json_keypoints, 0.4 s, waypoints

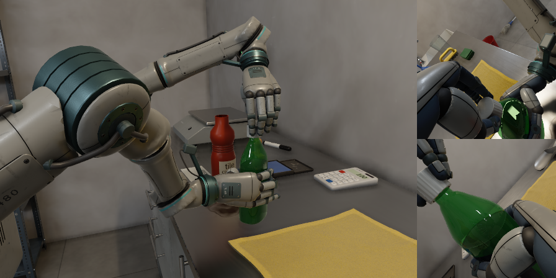R 624 166 102, 71 70 -11, 70 -71 0, 35, tips 16 24 121, 21 75 123, 4 73 121, -12 76 120, -28 100 99. L 605 150 216, 1 -1 -100, 26 97 -1, 24, tips 15 -29 122, 21 -68 123, 4 -67 123, -12 -62 119, -27 -64 108. Camera 331 -469 374, 26 93 -26, 96 -28 -5
{"right": {"points": [538.7, 82.0, 115.9, 604.4, 185.3, 102.5, 642.8, 146.2, 102.5], "thumb": [16.1, 24.3, 120.9], "index": [20.8, 75.2, 122.9], "middle": [3.8, 73.0, 121.1], "ring": [-12.2, 75.7, 119.6], "little": [-28.0, 99.9, 99.3]}, "left": {"points": [603.9, 150.9, 335.5, 611.1, 170.8, 215.4, 599.7, 128.6, 215.7], "thumb": [15.0, -28.8, 121.9], "index": [20.6, -67.6, 122.9], "middle": [3.7, -67.3, 123.0], "ring": [-12.4, -61.6, 119.1], "little": [-27.1, -63.6, 107.9]}}

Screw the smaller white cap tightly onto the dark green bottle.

{"right": {"points": [539.0, 81.8, 116.0, 609.8, 179.8, 102.4, 637.9, 151.4, 102.5], "thumb": [16.1, 47.3, 112.9], "index": [20.5, 59.1, 120.3], "middle": [4.0, 67.6, 119.5], "ring": [-12.2, 71.6, 118.6], "little": [-27.9, 99.8, 99.3]}, "left": {"points": [605.6, 148.1, 334.5, 614.9, 171.5, 214.6, 597.5, 124.8, 214.5], "thumb": [14.5, -25.3, 122.1], "index": [20.2, -71.5, 123.2], "middle": [3.3, -71.6, 123.3], "ring": [-12.4, -65.7, 119.1], "little": [-27.1, -67.6, 107.9]}}
